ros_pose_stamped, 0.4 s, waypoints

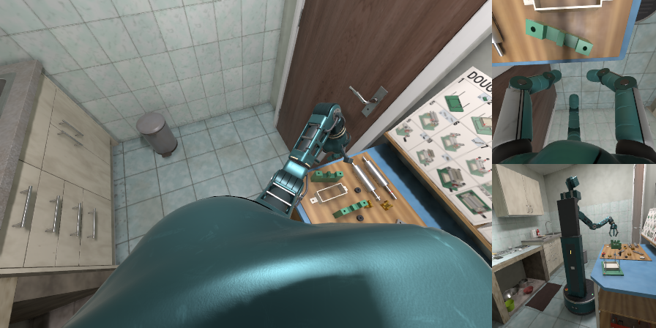R 345 -449 134, 0 0 -100, 53 84 0, 48, tips 0 -32 153, 28 16 152, -28 16 152. Base. Camera 91 -22 781, 45 -16 -88, -34 -94 0
pose: {position: {x: 0.3451, y: -0.4492, z: 0.1342}, orientation: {x: 0.278, y: 0.960, z: -0.001, w: 0.001}}
gripper: {position: 0.0475}
thumb: {thumb_x: 0.0000, thumb_y: -0.0318, thumb_z: 0.1525}
index: {index_x: 0.0280, index_y: 0.0162, index_z: 0.1521}
middle: {middle_x: -0.0277, middle_y: 0.0160, middle_z: 0.1523}
base: {forward: 0.0000, left: 0.0000, turn_left: 0.000}

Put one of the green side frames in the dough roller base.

pose: {position: {x: 0.3006, y: -0.4790, z: 0.1253}, orientation: {x: 0.429, y: 0.903, z: 0.001, w: -0.001}}
gripper: {position: 0.0477}
thumb: {thumb_x: 0.0000, thumb_y: -0.0321, thumb_z: 0.1526}
index: {index_x: 0.0281, index_y: 0.0167, index_z: 0.1522}
middle: {middle_x: -0.0279, middle_y: 0.0165, middle_z: 0.1523}
